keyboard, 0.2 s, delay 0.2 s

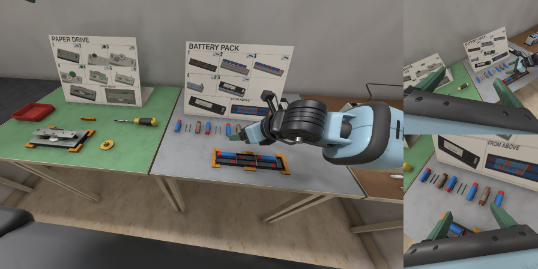R 145 353 317, -31 77 55, 88 1 48, 86. L -208 -23 212, 36 50 79, 72 38 -57, 110. Base. Camera 430, 0 75 66, 100 0 0

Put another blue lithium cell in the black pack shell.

R> a29 f2 w22 i1 q14 j1
